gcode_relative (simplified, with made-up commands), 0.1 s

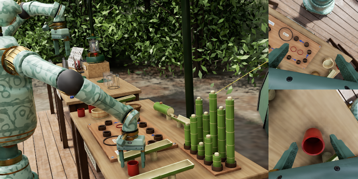R 333 -558 44, 1 2 -100, -64 77 0, 76. L 348 -17 480, 0 0 -100, 0 100 0, 110. Base. Camera -407 -1575 660, 59 77 -23, 78 -62 -8

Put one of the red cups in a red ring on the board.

T1 G91 G1 X-0.4 Y-0.1 Z-5.0 A-0.2 B0.0 C0.0 S76.0
